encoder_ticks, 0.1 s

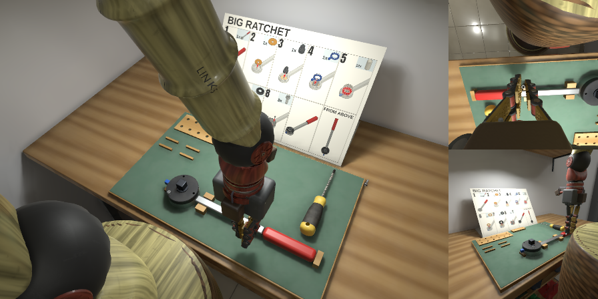R joints 26 -18 46 130 0 21 157, 270 -115 80, 0 0 -100, 5 100 0, 7. Torso joints 258. Camera 18 -244 654, 56 35 -75, 47 -88 -6
2342,1849,2576,3526,2046,2290,3838,7,258

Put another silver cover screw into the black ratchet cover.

2321,1842,2568,3530,2045,2301,3842,0,258
